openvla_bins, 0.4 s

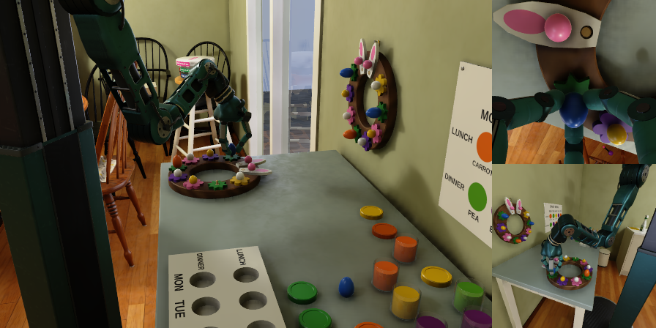R -44 -47 1378, 2 93 37, -100 5 -6, 20, tips 0 -18 151, 16 9 152, -16 9 151. Base. Camera 521, -2 -93 -37

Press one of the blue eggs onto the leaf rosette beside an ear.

128 140 132 128 128 129 8 128 128 128 128 128 128 128 128 128 128 128 128
